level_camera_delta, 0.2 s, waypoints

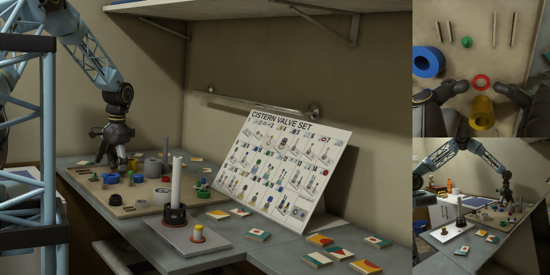R -294 435 1500, 0 100 0, -48 0 87, 47, tips 0 -36 158, 30 124 157, 0 34 160, -30 119 162. Base. Camera 447, 1 19 98, 100 -6 0

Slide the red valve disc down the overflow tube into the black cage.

R500504500500501500484t500509500i500500500m500490500r500506494 B500500500
